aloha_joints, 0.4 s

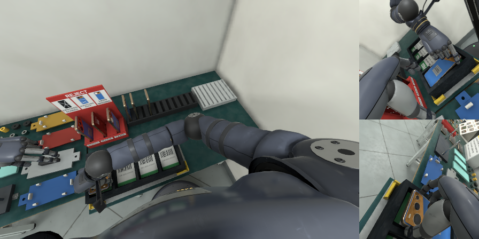R joints 49 -11 -92 91 40 -61 11, 259 270 91, 5 0 -100, -1 100 0, 50, tips 14 2 125, 15 90 126, 6 45 63, -10 43 56, -22 42 51. L joints 55 89 -70 97 136 -77 -102, 366 400 211, 1 -18 -98, 12 98 -17, 90, tips 15 6 124, 24 -100 125, 6 -99 125, -10 -40 66, -22 -39 60. Torso joints 777. Base. Camera 115 -20 673, 50 -15 -85, -29 -96 0
[0.953, 1.558, -1.227, 1.690, 2.376, -1.352, -1.782, 0.94, 0.015, 0.006, 0.124, 0.024, -0.100, 0.125, 0.006, -0.099, 0.125, -0.010, -0.040, 0.066, -0.022, -0.039, 0.060, 0.851, -0.196, -1.611, 1.592, 0.699, -1.058, 0.195, 0.52, 0.014, 0.002, 0.125, 0.015, 0.090, 0.126, 0.006, 0.045, 0.063, -0.010, 0.043, 0.056, -0.022, 0.042, 0.051, 0.777, 0.000, 0.000, 0.000]

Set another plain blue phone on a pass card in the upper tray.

[0.953, 1.558, -1.227, 1.690, 2.376, -1.352, -1.782, 0.94, 0.015, 0.006, 0.124, 0.024, -0.099, 0.125, 0.006, -0.099, 0.125, -0.010, -0.040, 0.066, -0.021, -0.039, 0.060, 0.851, -0.197, -1.610, 1.591, 0.702, -1.060, 0.196, 0.59, 0.014, -0.002, 0.124, 0.015, 0.095, 0.126, 0.006, 0.045, 0.063, -0.011, 0.043, 0.055, -0.022, 0.042, 0.051, 0.777, 0.000, 0.000, 0.000]
